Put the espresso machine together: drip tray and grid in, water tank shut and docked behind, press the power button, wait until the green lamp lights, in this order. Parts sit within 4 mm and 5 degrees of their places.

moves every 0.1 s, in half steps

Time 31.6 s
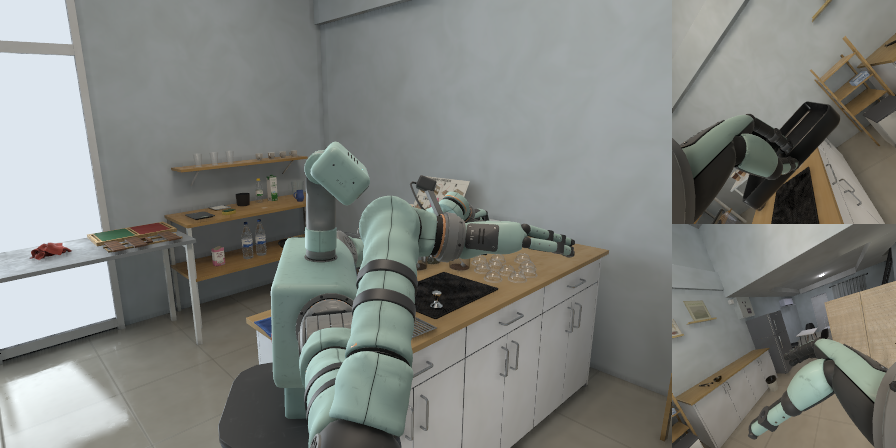C514 R566549404575538555564482425081t513490603i518589604m503590605e501583342 L614600600536588530443547433000t513467604i521455605m505456605e529610602

L524564564491476489500
L518568566491472489500
L514570561490470487500t500487495i498507497m500507496e495526493
L511572554491468489500e502528488
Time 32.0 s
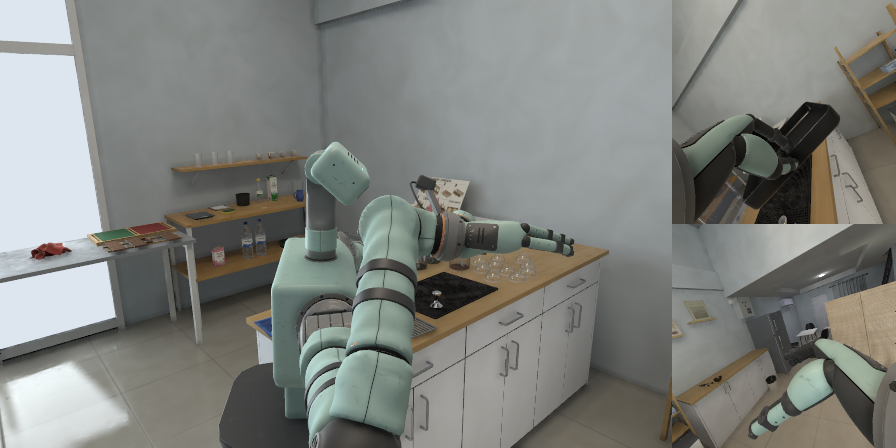C514 R566549404575538555564482425081t513490603i518589604m503590605e501583342 L619616614537588531463545419000t513467604i520455605m505456605e527616600

L506568541492466490500e511532480
L501560528493464492500
L495554515493464492500
L490550502493464494500
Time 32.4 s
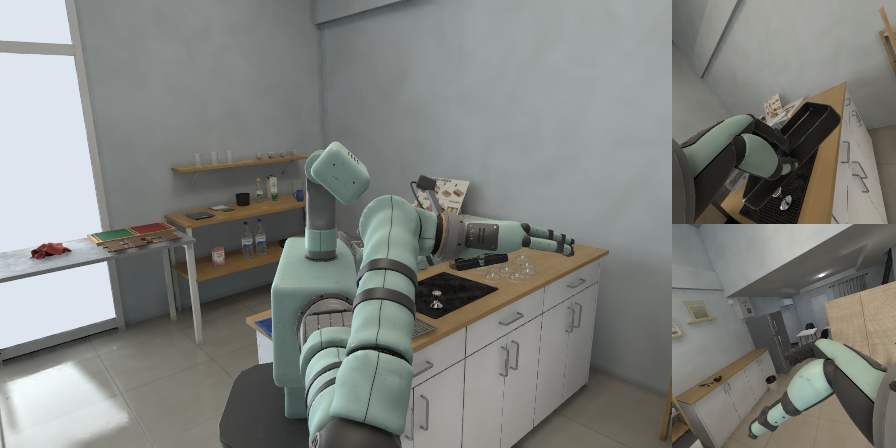C514 R566549404575538555564482425081t513490603i518589604m503590605e501583342 L619631619533588535488540409000t513467604i520455605m506456605e531624595

L483548494497464497500
L476546488498464501500
L468544485499464503500
L461546484500464504500
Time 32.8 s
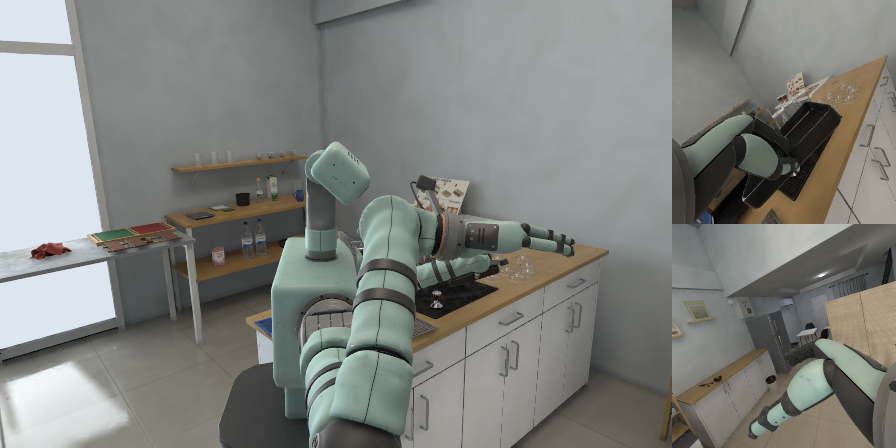C514 R566549404575538555564482425081t513490603i518589604m503590605e501583342 L613642617522589541514538409000t513467604i520455605m506456605e535634585

L451550490500466506500e503540460
L442554500502466510500e494544459
L433556510503466512500e489546457
L426560519503468514500e481546458
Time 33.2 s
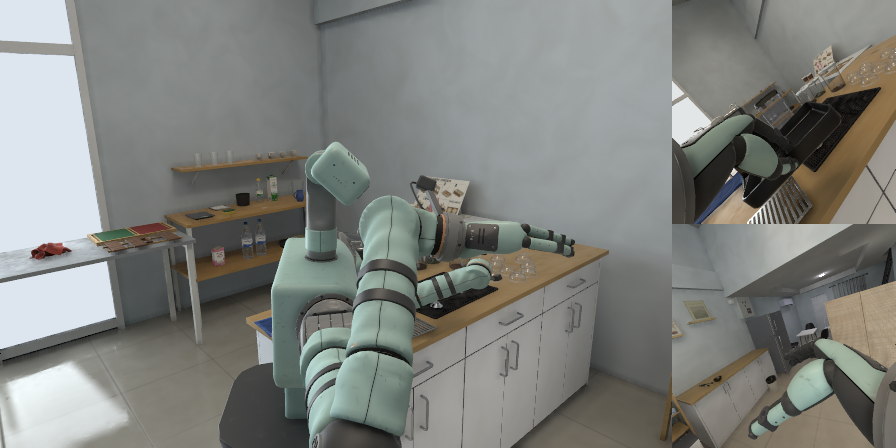C514 R566549404575538555564482425081t513490603i518589604m503590605e501583342 L599655618505589545533541415000t513467604i520455605m506456605e534644576

L425558528503472514500e477540466
L426558535504476516500e473530481
L425556539504480516500e468520500
L426554541504482516500e463512511
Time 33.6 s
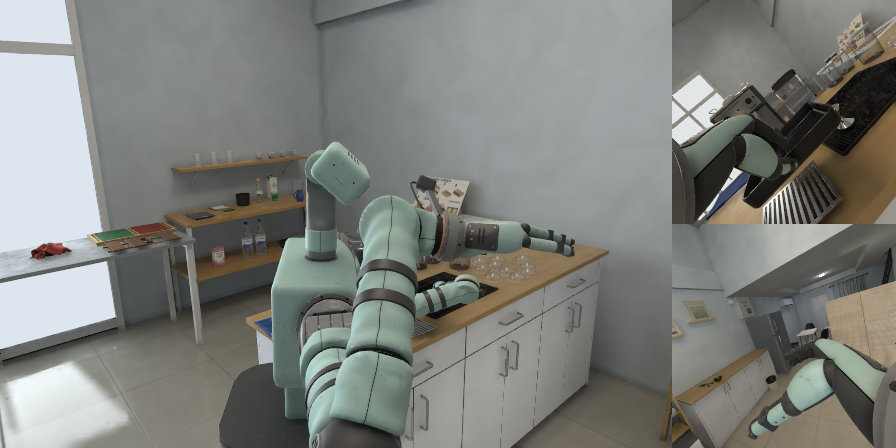C514 R566549404575538555564482425081t513490603i518589604m503590605e501583342 L583668626486587547542548423000t513467604i520455605m506456605e527651572

L427552543504484516500
L428550545503486514500
L427546543505488513500
L431540537505490511500
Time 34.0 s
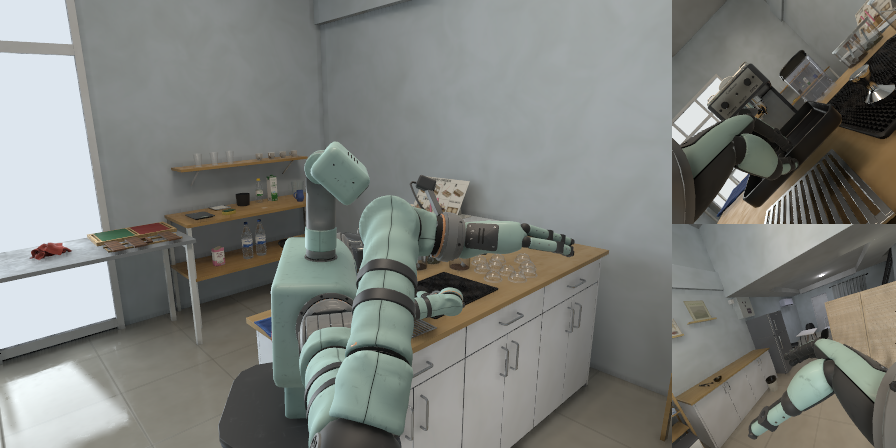C514 R566549404575538555564482425081t513490603i518589604m503590605e501583342 L566680636472584547545555429000t513467604i520455605m506456605e519653575

L448528526503494507500
L466514516502496506500
L481504508
hold
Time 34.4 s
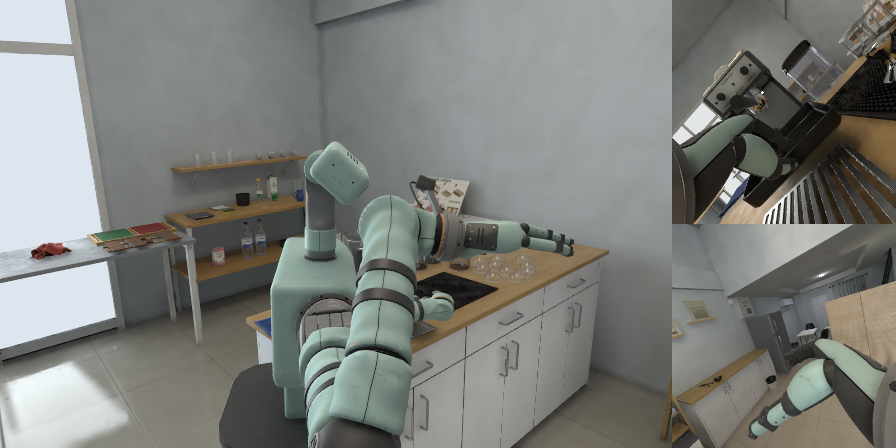C514 R566549404575538555564482425081t513490603i518589604m503590605e501583342 L560683639468582548545557431000t513467604i520455605m506456605e514653577

hold
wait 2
L500496500
hold
hold
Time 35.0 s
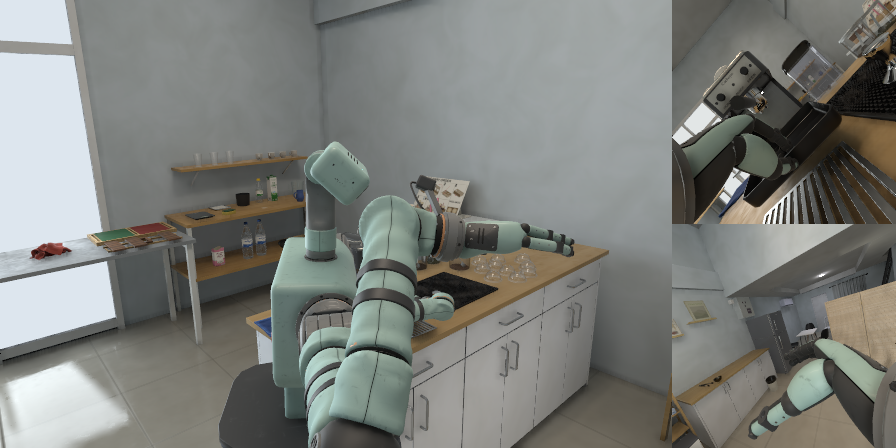C514 R566549404575538555564482425081t513490603i518589604m503590605e501583342 L560683639468582548545557431000t513467604i520455605m506456605e514653577

hold
L488496513501500502500
L476496527503500503500e483490522
L467498535503498503500
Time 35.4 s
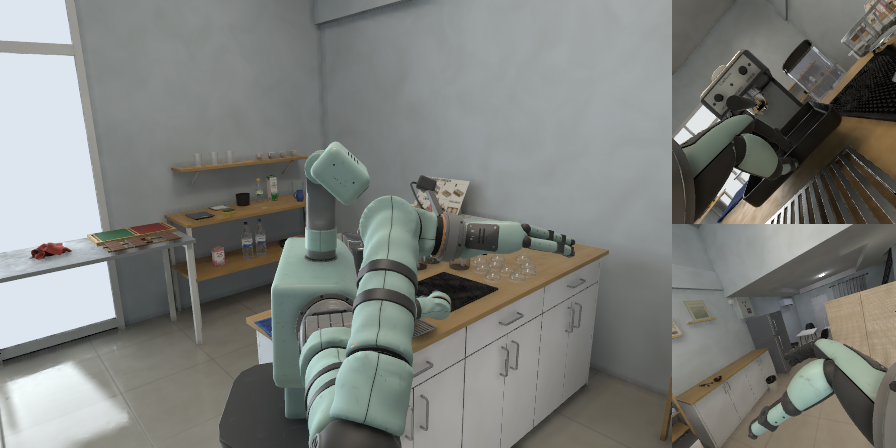C514 R566549404575538555564482425081t513490603i518589604m503590605e501583342 L557683643467581549544559432000t513467604i520455605m506456605e513652579

L463498541503498503500
L463496541505498502500
L464496539505498502500
L465496540505498502500
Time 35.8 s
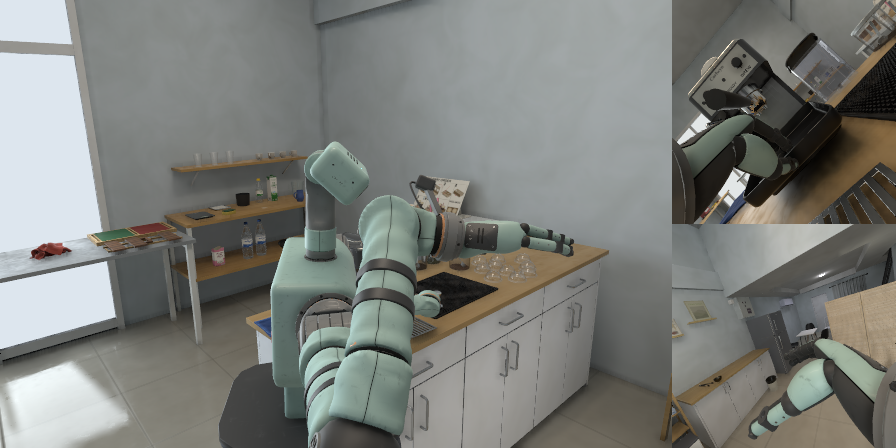C514 R566549404575538555564482425081t513490603i518589604m503590605e501583342 L549683653465579551544562435000t513467604i520455605m506456605e508650584

L465496540505498502500
L469496534503498503500
L476496525503500503500
L486496514
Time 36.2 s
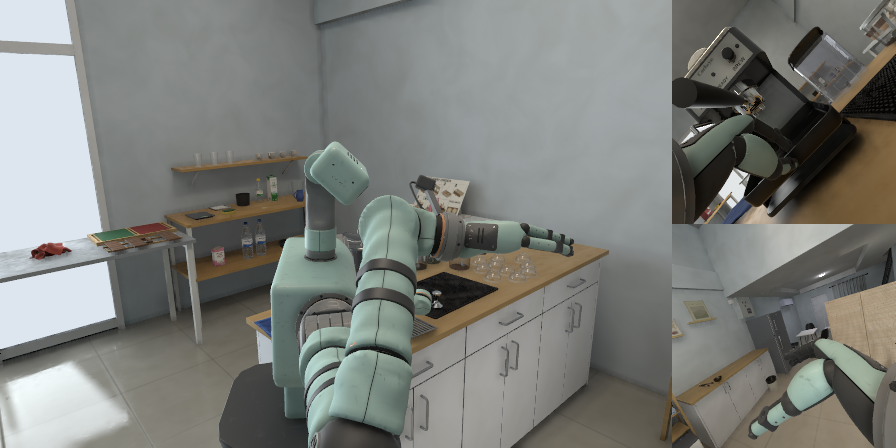C514 R566549404575538555564482425081t513490603i518589604m503590605e501583342 L543683660463577552543564437000t513467604i520455605m506456605e505647587

hold
Lt500486494i498507497m499506497
hold
hold
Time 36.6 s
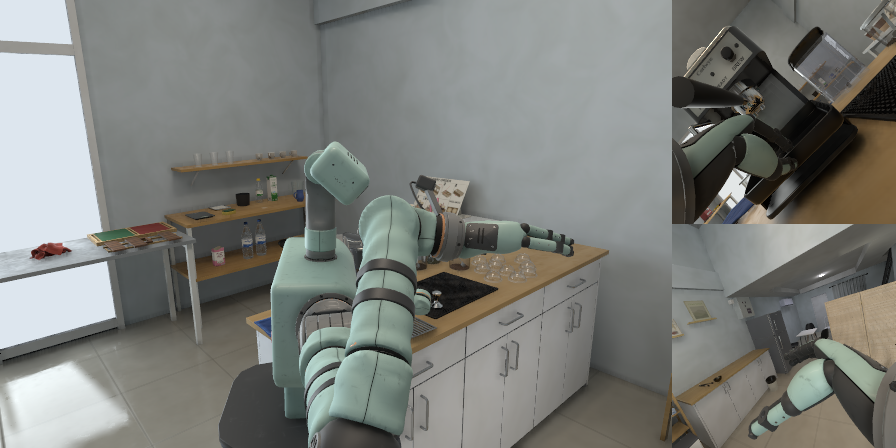C514 R566549404575538555564482425081t513490603i518589604m503590605e501583342 L543683660463577552543564437000t512467604i520455605m505455605e505647588

L497502499499500498500
L497510499499502498500
L496514500499502498500m499508496
L494512502496500495500e496496506
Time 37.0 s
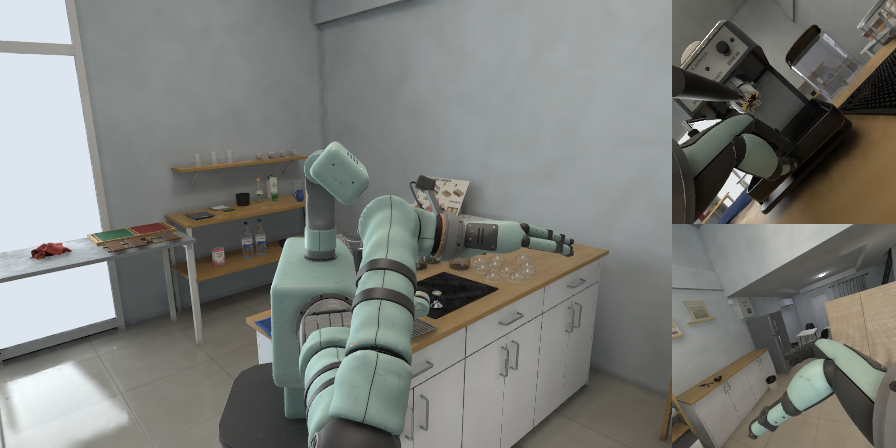C514 R566549404575538555564482425081t513490603i518589604m503590605e501583342 L542686660465578552544563436000t512467604i520455605m505455605e505647588

L495504504491500493500e491492510
L495498504487500490500
L495498504484500487500
L493498505483500485500
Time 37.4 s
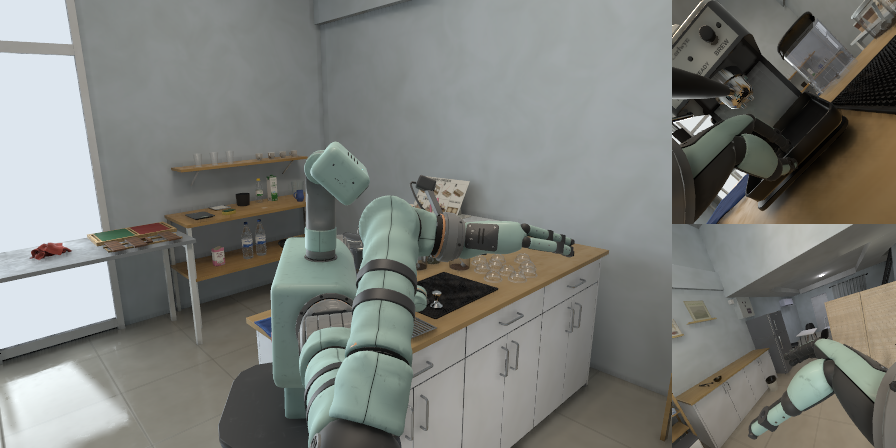C514 R566549404575538555564482425081t513490603i518589604m503590605e501583342 L542687661471586543549552430000t512467604i520456605m505456605e502646589

L493498505487500488500
L495498504490500491500
hold
L497500503497500499500
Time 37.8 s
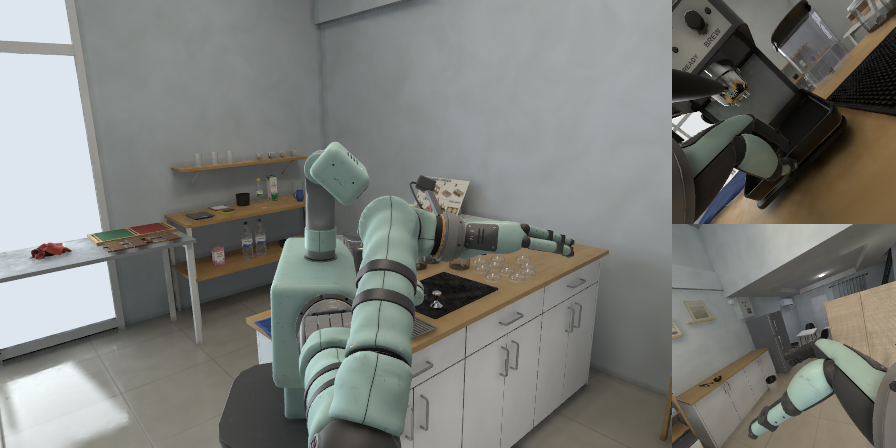C514 R566549404575538555564482425081t513490603i518589604m503590605e501583342 L542687661476590538551545427000t512467604i520456605m505456605e500645590

hold
hold
L498498501503498503500
L501494497509496507500
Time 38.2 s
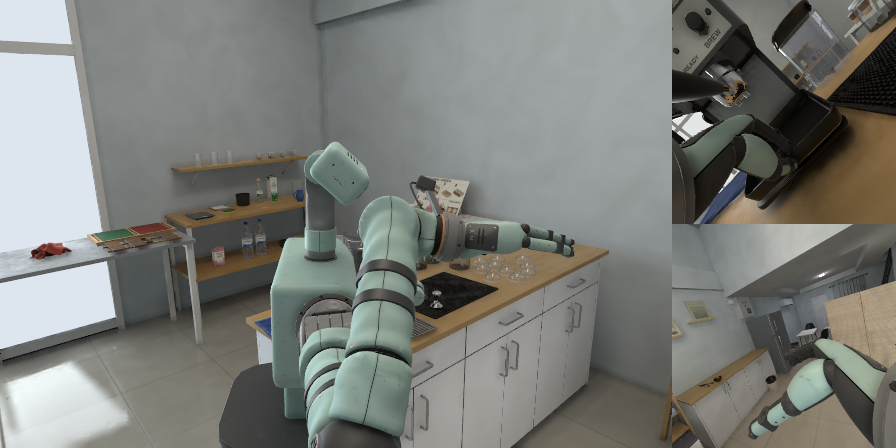C514 R566549404575538555564482425081t513490603i518589604m503590605e501583342 L542686661474589539551547428000t512467604i520456605m505456605e501645590

L503490497513494510500
L504486494513494512500
L505486491513494512500
L506486493515494511500
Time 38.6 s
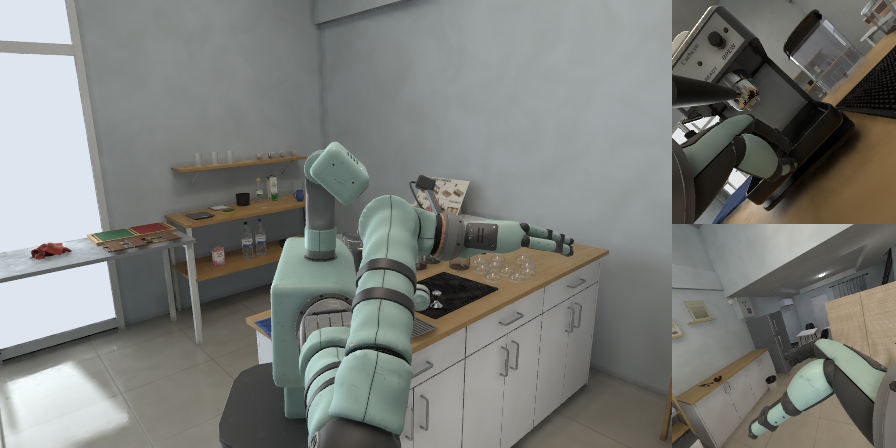C514 R566549404575538555564482425081t513490603i518589604m503590605e501583342 L543684660465582546550558435000t512467604i520455605m505455605e505646588

L504488494513494510500
L500490496507496508500
L499494498504498505500
hold
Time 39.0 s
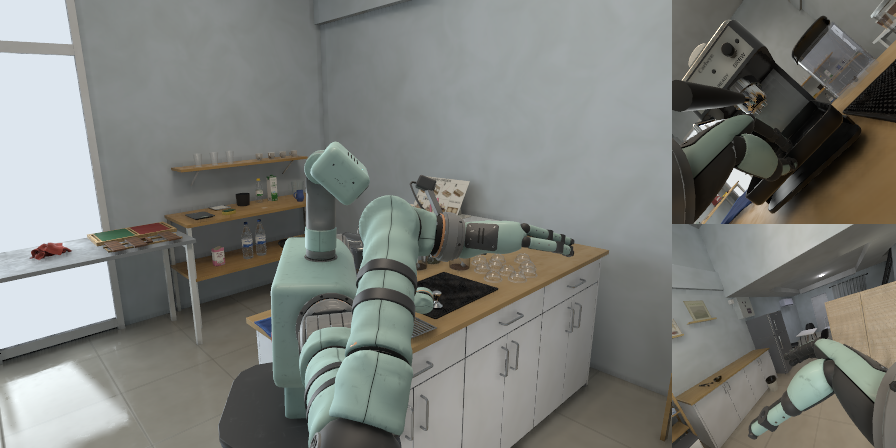C514 R566549404575538555564482425081t513490603i518589604m503590605e501583342 L543683660460577549549563440000t512467604i520455605m505455605e509647587

hold
hold
L499500498502502506500
L500502500504504509500t502487495i498508497m500508495
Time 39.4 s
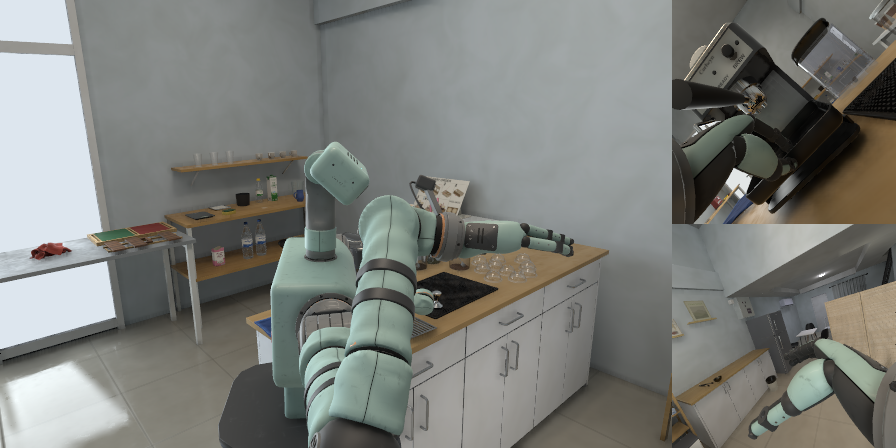C514 R566549404575538555564482425081t513490603i518589604m503590605e501583342 L543684660459576551546565440000t512467604i520455605m505455605e509647587

L499506503
L497510503
L496510502497500499500
L494510502495500498500
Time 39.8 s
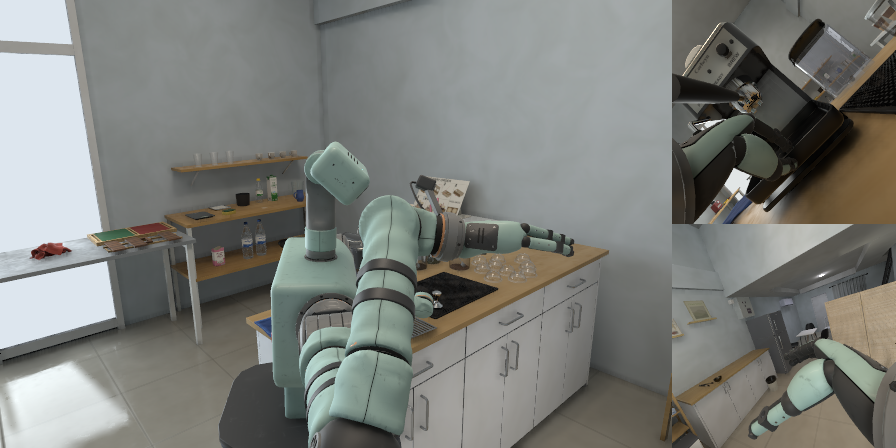C514 R566549404575538555564482425081t513490603i518589604m503590605e501583342 L543686660458576550545565439000t512467604i520455605m506456605e510646587

L494504502491500493500
L495498504487500488500
L495496504484500487500
L495494504484500487500
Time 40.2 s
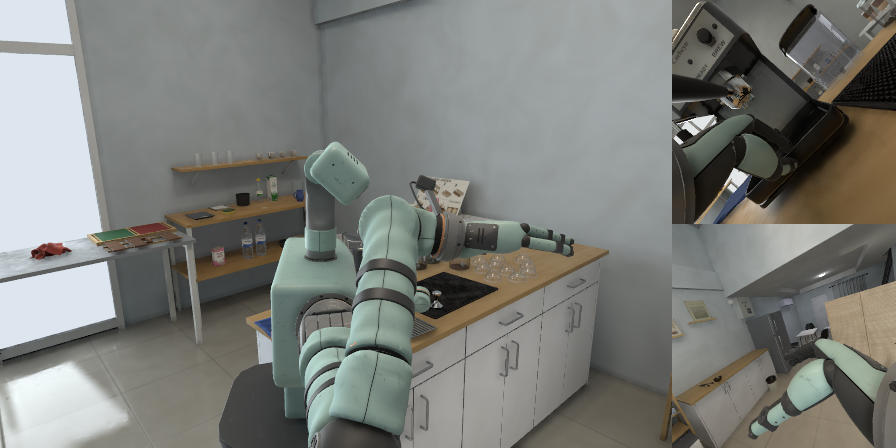C514 R566549404575538555564482425081t513490603i518589604m503590605e501583342 L542687661465584541550554433000t512467604i520455605m506456605e508646588

L495494504487500490500e484492513
L497496503491500493500
L498496501496500495500
hold
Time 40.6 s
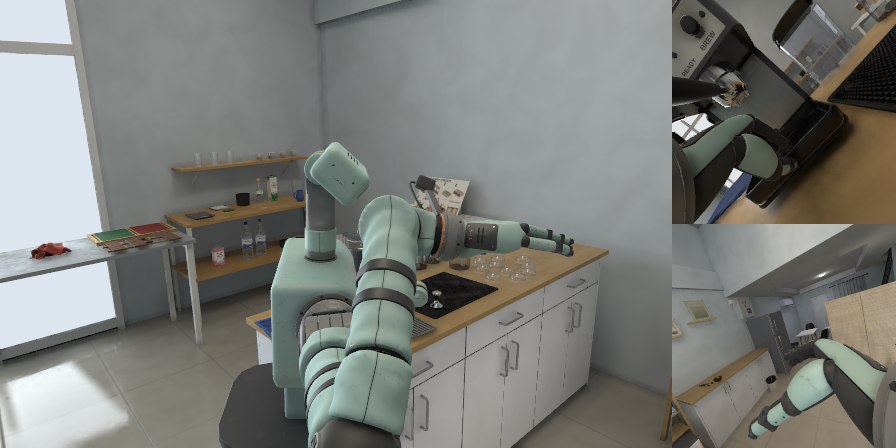C514 R566549404575538555564482425081t513490603i518589604m503590605e501583342 L542687662469588537553548430000t512467604i520455605m506456605e505645590

hold
Lt501490497i499505498m499506497
Lt500497499i500502499m500502499
Lt500501500i500499500m500499500
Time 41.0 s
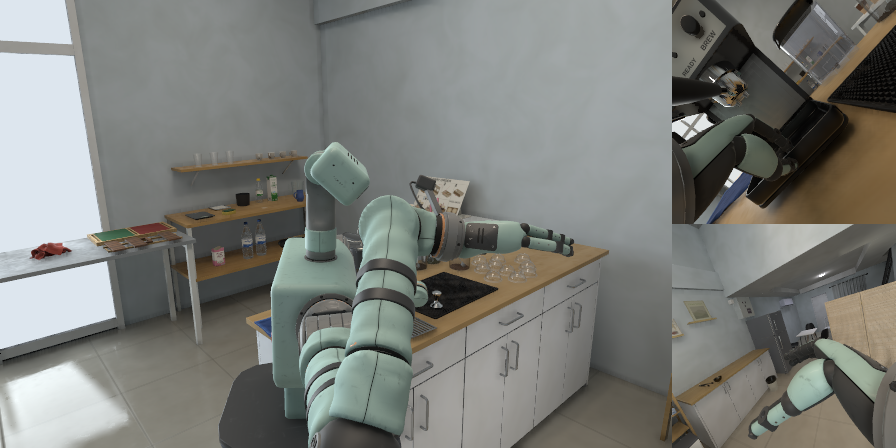C514 R566549404575538555564482425081t513490603i518589604m503590605e501583342 L542687662469588537553548430001t512468604i520454605m506455605e505645590

Lt500501500i500499500m500499500
Lt500502500i500498500m500498500
Lt500502500i500498500m500498500
Lt500506500i500493500m500493500
Lt500508500i500492500m500491500
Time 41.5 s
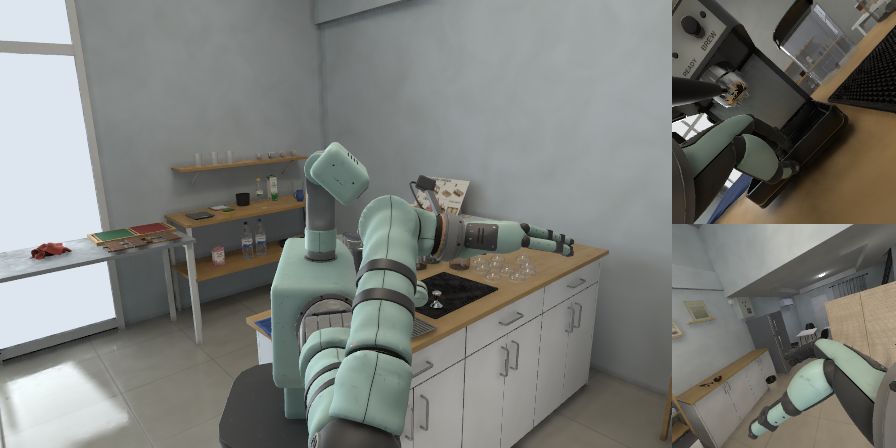C514 R566549404575538555564482425081t513490603i518589604m503590605e501583342 L542687662469588537553548430009t512472604i520450605m506450605e505645590

Lt501506500i500493500
hold
hold
hold
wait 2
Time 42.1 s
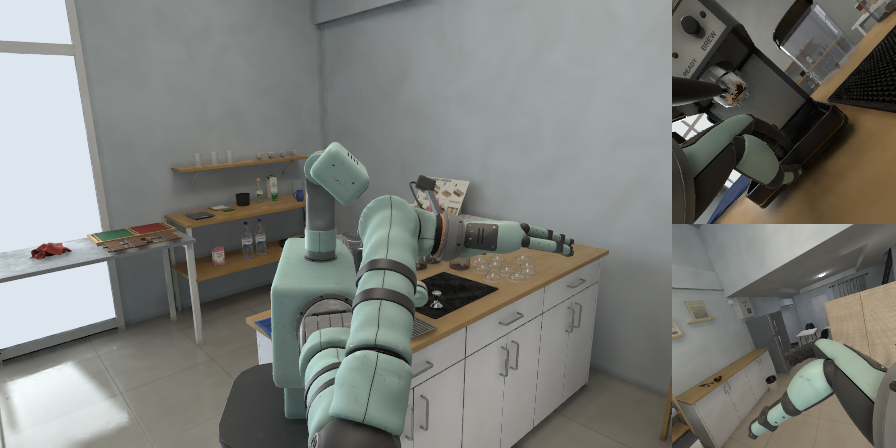C514 R566549404575538555564482425081t513490603i518589604m503590605e501583342 L542687662469588537553548430019t513476604i520445605m506444605e505645590

L500488496503500503500t500504500i500497500m500497500
L503476492507500508500
L512472482509500507500i500497500
L522474469509500505500
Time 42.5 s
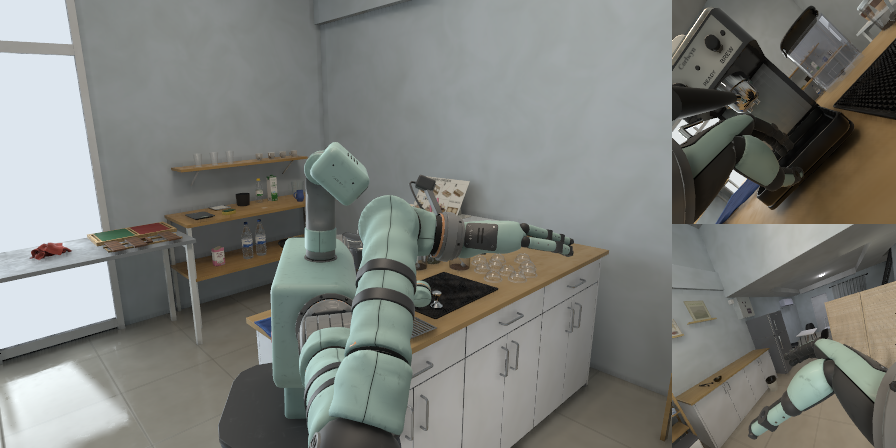C514 R566549404575538555564482425081t513490603i518589604m503590605e501583342 L544683659466584541551554432026t513480604i520442605m506441606e506646589

L534476456504500505500
L545474447
L555474439501504502500
L564472435502508499500
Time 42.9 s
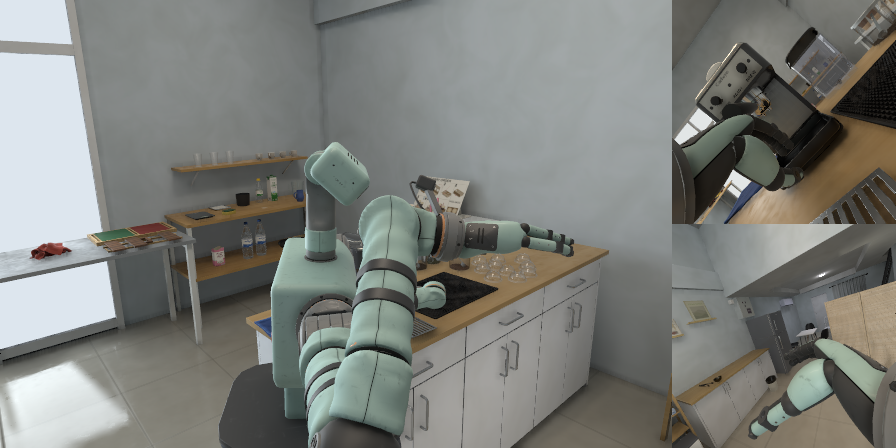C514 R566549404575538555564482425081t513490603i518589604m503590605e501583342 L555677646465583543548555432026t513480604i520441605m506441606e512650582

L572468443499518498500e528504480
L578464453497528497500e520494496
L577460460497534497500e515490505
L574456463497536497500
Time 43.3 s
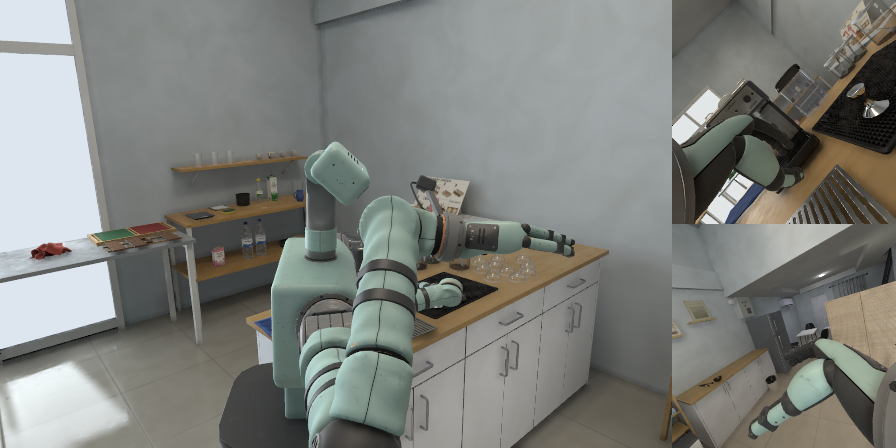C514 R566549404575538555564482425081t513490603i518589604m503590605e501583342 L573669636477584548533554422026t513480604i520441605m506441606e517650580

L569452463496536495500
L567450462496534495500
L564444461496534495500
L561440460496536495500e513478521
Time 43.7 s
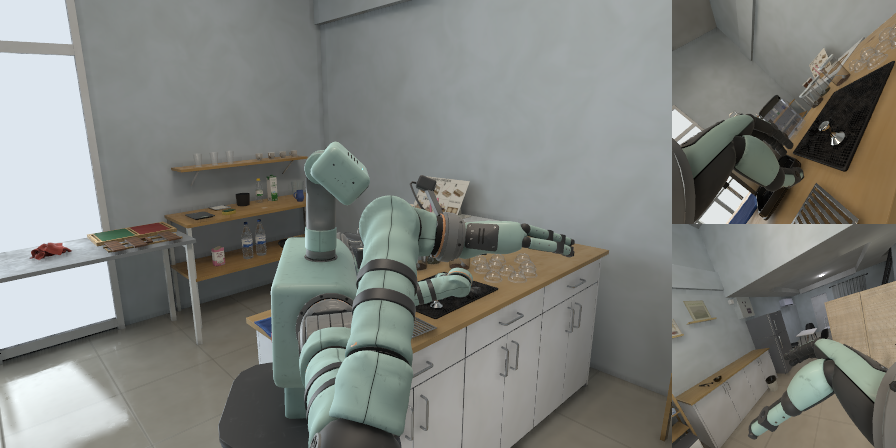C514 R566549404575538555564482425081t513490603i518589604m503590605e501583342 L588658627493586550512550414026t513480604i520441605m506441606e521647582

L557438459498536494500e510474524
L551436462498536494500
L550434463497536497500
L549432461497536497500
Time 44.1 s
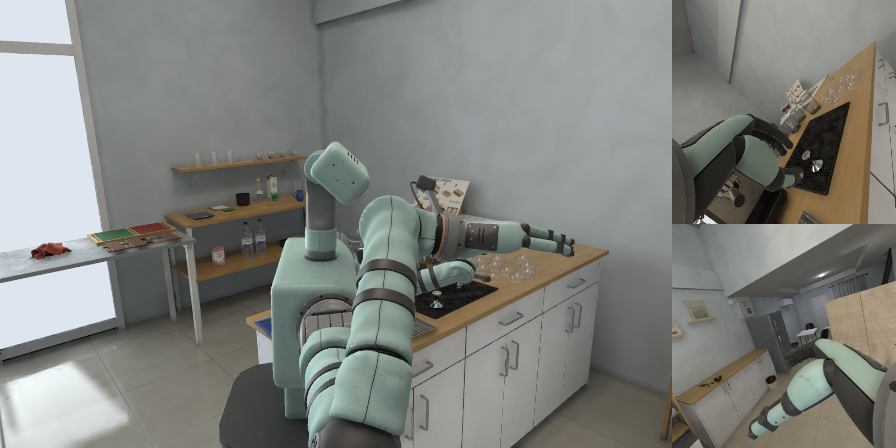C514 R566549404575538555564482425081t513490603i518589604m503590605e501583342 L601644618509587548490549413026t513480604i520441605m506441606e524641586

L547430457496536495500
L549426456496534495500e526466515
L549424456496532495500e529460514
L549424456496534495500e531462511
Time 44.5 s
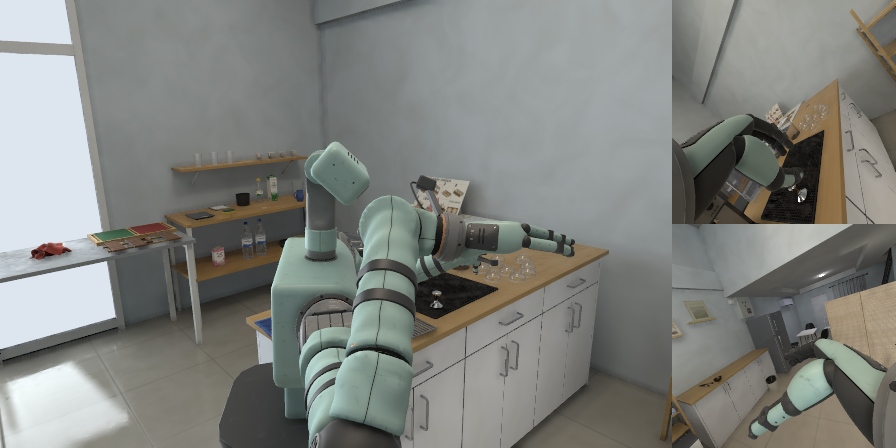C514 R566549404575538555564482425081t513490603i518589604m503590605e501583342 L613628608523588541469547417026t513480604i520441605m506441606e530634589

L549426456496536495500e532460509
L549426456496536495500e532458509
L552426457496534495500e533454506
L554430458496534495500
